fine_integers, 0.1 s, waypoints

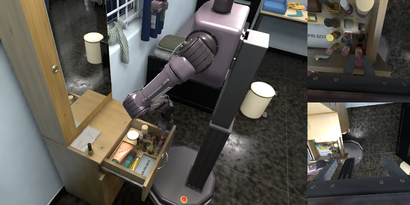R 391 -210 1241, 0 0 -100, 0 -100 0, 110. L 182 56 703, 0 1 -100, 0 -100 -1, 20. Base. Camera -35 886 1730, 25 -69 -68, -91 -41 8
39115,-21006,124130,-31407,10,35,11000,18209,5630,70335,-31364,2,20,2010,0,0,0

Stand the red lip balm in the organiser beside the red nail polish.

39138,-20983,124141,-31414,10,23,11000,17814,5257,66620,-31371,3,2,1526,-45,54,1
